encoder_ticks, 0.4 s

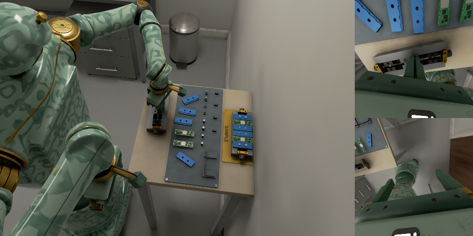R joints 136 54 -95 125 -98 120 -148, 348 -212 1155, 0 0 -100, 0 -100 0, 110. L joints 82 54 -88 126 109 -105 84, 385 211 897, 0 -1 -100, -37 -93 1, 3. Torso joints 305. Base. Camera 525 -419 1804, -6 55 -83, 99 13 1
3597,2657,963,3472,928,3419,359,110,2984,2664,1048,3486,3288,858,2999,3,305,0,0,2048

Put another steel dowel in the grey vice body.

3597,2657,962,3471,927,3419,359,110,2973,2662,1046,3481,3272,866,2994,0,305,0,0,2048
